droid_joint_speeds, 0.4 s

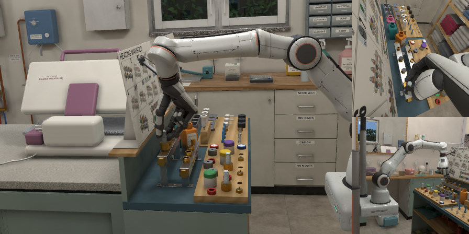R joints -10 35 57 -58 115 107, 733 36 1036, 38 12 -92, -59 -73 -34, 13, tips 20 49 176, 33 80 177, 9 87 178, -15 61 79, -31 60 72. Torso joints 441. Base. Camera 450 1349 1435, 17 -95 -25, -98 -17 -5

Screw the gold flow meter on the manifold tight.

[0.16, -0.43, 0.65, 0.58, -1.20, -1.25, 0.91, 0.000, 0.000, 0.000, 0.000, 0.000, 0.000, 0.000, -0.003, 0.000, 0.000, 0.000, 0.000, 0.000, 0.000, 0.000, 0.000, 0.000, 0.000, 0.000]
